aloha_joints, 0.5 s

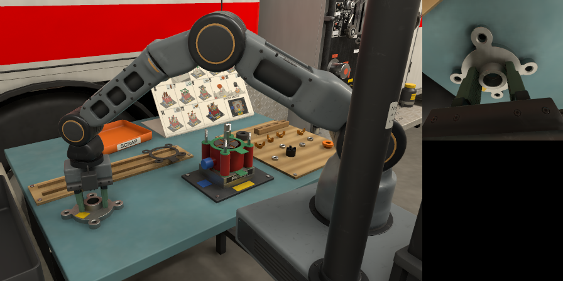R joints -51 53 75 0 52 61, 413 433 18, 0 0 -100, -17 -99 0, 40. Torso joints 509. Base. Camera -316 539 466, 80 -46 -39, -49 -87 1
[-0.886, 0.923, 1.314, 0.002, 0.902, 1.057, 0.42, 0.509, 0.000, 0.000, 0.000]

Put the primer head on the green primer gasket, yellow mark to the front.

[-0.878, 0.872, 1.358, 0.002, 0.905, 1.022, 0.01, 0.509, 0.000, 0.000, 0.000]
